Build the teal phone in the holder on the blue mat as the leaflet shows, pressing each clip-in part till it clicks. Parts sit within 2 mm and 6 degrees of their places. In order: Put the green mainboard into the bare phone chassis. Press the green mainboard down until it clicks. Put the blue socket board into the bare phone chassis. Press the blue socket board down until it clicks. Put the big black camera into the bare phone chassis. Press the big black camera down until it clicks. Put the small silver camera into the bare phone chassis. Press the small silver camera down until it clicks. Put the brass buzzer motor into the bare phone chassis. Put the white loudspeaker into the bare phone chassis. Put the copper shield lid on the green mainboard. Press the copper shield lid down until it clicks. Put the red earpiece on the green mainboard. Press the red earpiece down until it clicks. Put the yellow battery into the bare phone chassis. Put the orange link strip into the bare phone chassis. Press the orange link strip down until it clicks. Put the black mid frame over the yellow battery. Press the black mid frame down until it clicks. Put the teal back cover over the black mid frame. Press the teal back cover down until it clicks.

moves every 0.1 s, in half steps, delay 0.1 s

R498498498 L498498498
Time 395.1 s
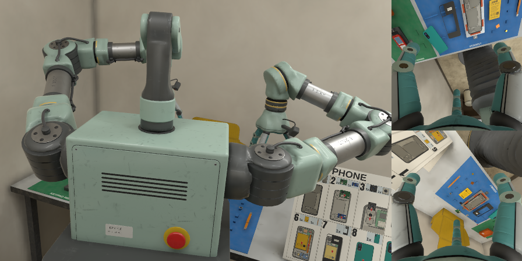C519 R565598476500600500400500509142t500418647i571541647m429541647e622561443 L480588505500600500600500491142t500582647i571459647m429459647e412538488

R510496484500502500500 L500482500
R527494461 L506458502
R551492433502506502500 L512422504
R572490406502510504500 L520392506
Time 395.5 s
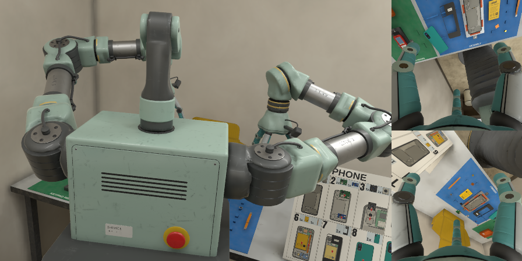C519 R568598472500600500401500510142t500418647i571541647m429541647e625562438 L480583505500600500600500491142t500582647i571459647m429459647e414535487

R588490388504514506500 L524372507
R595490378502518506500 L526360509
R597490374502520506500 L526358509
R595488372502520506500 L524362511
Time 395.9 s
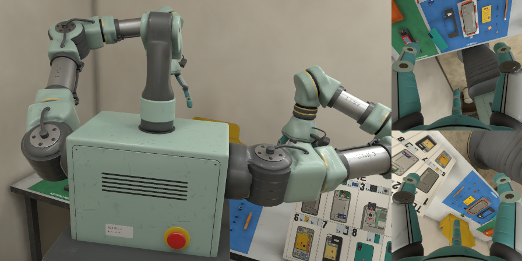C519 R582596454496600502402496519142t500418647i571541647m429541647e634565412 L485563507500600500600500491142t500582647i571459647m429459647e422521481

R595488374502520506500 L520378510
R595488374502520506500 L516400508
R593490376502520506500e476532310 L510430504e545468475
R592490380500518506500e458508309 L504460502e532482485
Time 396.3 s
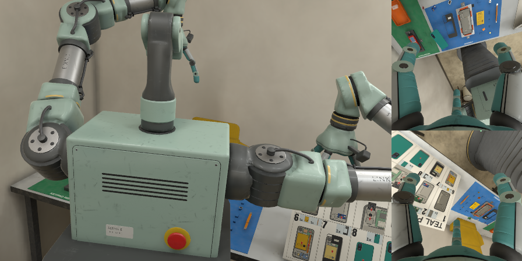C519 R598595435493600504405492529142t500418647i571541647m429541647e634571381 L488546509500600500600500491142t500582647i571459647m429459647e431511474

R582490392500514504500e446482327
R568490411500510502500e445470357
R545490437e456468403
R525494463
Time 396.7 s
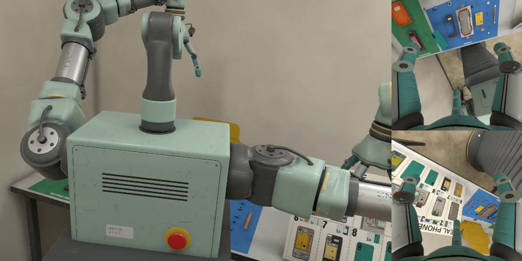C519 R610594420490599505407489536142t500418647i571541647m429541647e626569356 L488544509500600500600500491142t500582647i571459647m429459647e433510473

hold
hold
hold
hold
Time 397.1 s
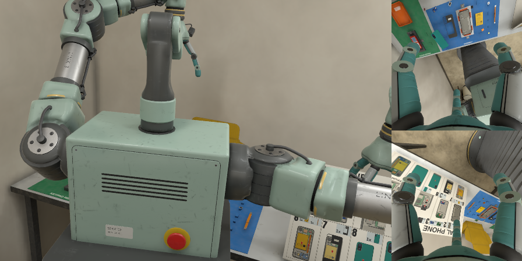C519 R611594418491599505407489536142t500418647i571541647m429541647e624567353 L489544509500600500600500491142t500582647i571459647m429459647e433510473

hold
hold
R496496498 L496496496
R496494498 L494496496
hold
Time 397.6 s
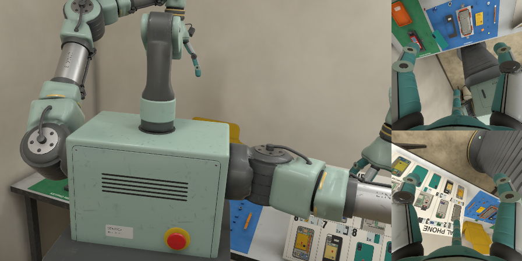C519 R611594418491599505407490536142t500418647i571541647m429541647e624567353 L488544509500600500600500491142t500582647i571459647m429459647e433510473

L494496496
R496496498
hold
hold
hold
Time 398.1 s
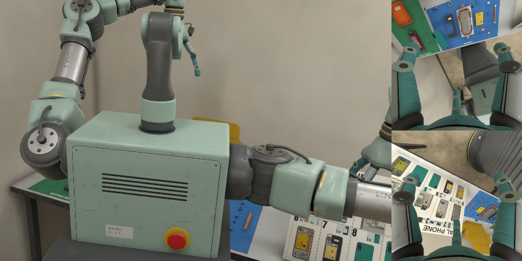C519 R611593418491599505407490536142t500418647i571541647m429541647e624567353 L488543509500600500600500491142t500582647i571459647m429459647e433510473

B501502501
B503509503
B506521507
B509534512
B513545516
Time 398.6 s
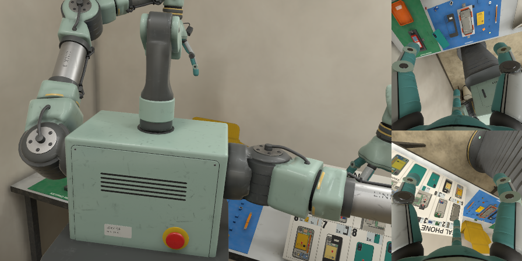C519 R607594421490599505407489535142t500418647i571541647m429541647e618567359 L483543510499600500600501492142t500582647i571459647m429459647e423510475

B515554519
B517561521
B518565523
B518566524
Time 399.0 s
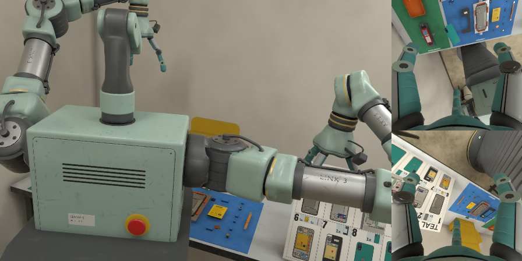C519 R581593437491599504405490529142t500418647i571541647m429541647e597567375 L452544519500600500600500498142t500582647i571459647m429459647e396510480

B517564523
B516560521
B515554519
B513545516
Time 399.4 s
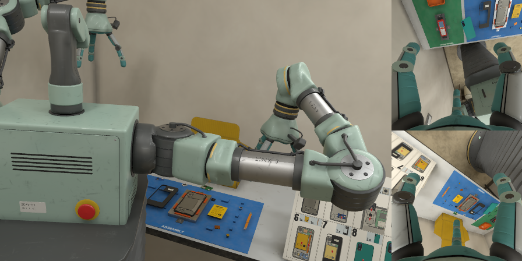C519 R550593453490599504403490523142t500418647i571541647m429541647e573567390 L416544525500600500600500504142t500582647i571459647m429459647e367510482

B510534512
B506521507
hold
hold
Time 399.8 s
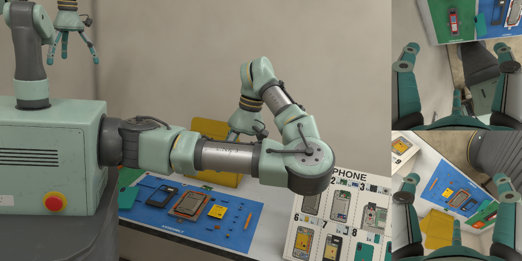C519 R538593458491600503403490520142t500418647i571541647m429541647e563567395 L402544528501600500600499507142t500582647i571459647m429459647e355510483

hold
hold
hold
hold
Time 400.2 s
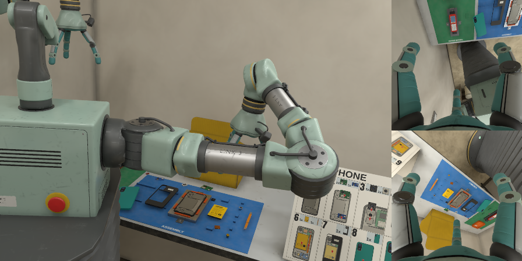C519 R541594457490599504403489521142t500418647i571541647m429541647e564567396 L406543527499600500600501507142t500582647i571459647m429459647e356510483

hold
hold
hold
hold
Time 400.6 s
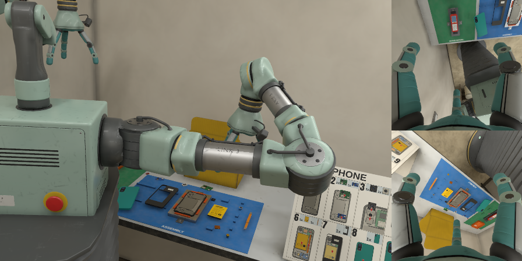C519 R540593458490599504403490520142t500418647i571541647m429541647e564567396 L404544527500600500600500507142t500582647i571459647m429459647e355510483

hold
hold
hold
hold
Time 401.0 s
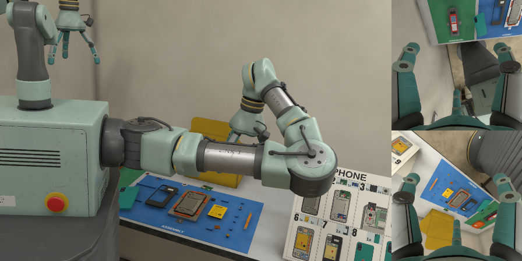C519 R540593458490599504403490521142t500418647i571541647m429541647e564567396 L405543527500600500600500507142t500582647i571459647m429459647e355510483

E491500
E467502
E433503
E398505
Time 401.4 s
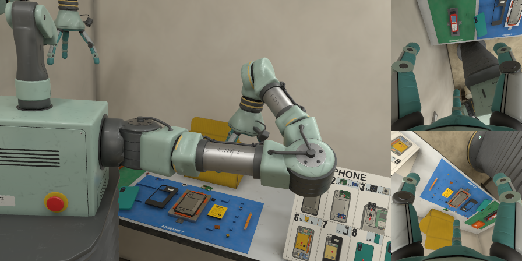C519 R540593458490599504403490520142t500418647i571541647m429541647e564567396 L404543527500600500600500507142t500582647i571459647m429459647e356510483

E372506
E361507
E365506
E385505
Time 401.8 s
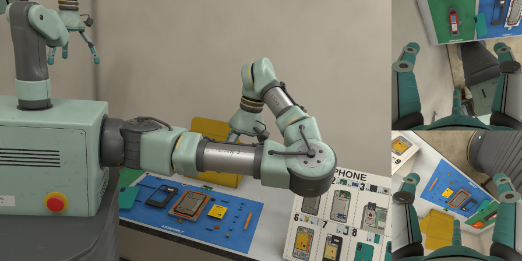C519 R540593458490599504403490521142t500418647i571541647m429541647e564567396 L404543527500600500600500507142t500582647i571459647m429459647e355510483

E419504
hold
hold
hold
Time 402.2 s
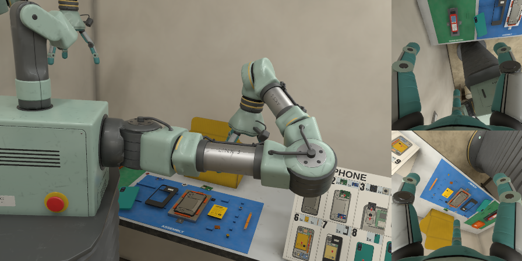C519 R540593458490599504403490521142t500418647i571541647m429541647e564567396 L404543527500600500600500507142t500582647i571459647m429459647e355510483

hold
hold
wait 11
R497508511t500503501i496498502m504498502e503496514
R497522528499500499500t500513504i484491505m516491505e508498526
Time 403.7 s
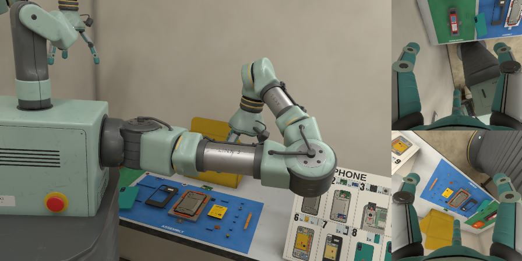C519 R540593458490599504403490521142t500418647i571541647m429541647e564567396 L404543527500600500600500507142t500582647i571459647m429459647e355510483

R494540551t500505502i494496503m506496503e514502548
R492554569497500497500t500513503i482490504m518490504
R491570588496500496500t500493497i508505496m492505496
R489582603494500494500t500493497
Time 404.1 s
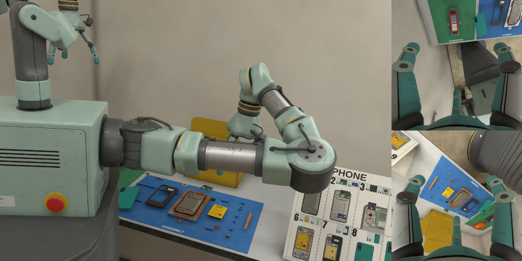C519 R540600466491600502403491521118t500430650i557533652m443533652e566568405 L404543527500600500600500507142t500582647i571459647m429459647e356510483

R489592614493500493500
R488596622492500491500
R488600624492500491500
R488600627492500491500
